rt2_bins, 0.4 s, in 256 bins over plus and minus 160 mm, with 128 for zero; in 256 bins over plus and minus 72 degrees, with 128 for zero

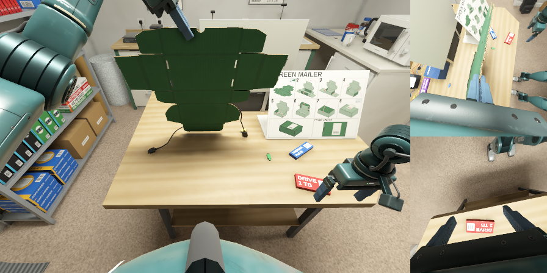R 349 -370 113, 0 0 -100, -1 100 0, 105. L 616 43 453, 18 -50 -85, -98 -1 -20, 3. Base. Head 0 43. Camera 112 -1 560, 73 0 -68, 0 -100 0

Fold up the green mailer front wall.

0 128 128 128 128 128 128 11 129 128 128 128 129 128 254 128 128 128 128 128
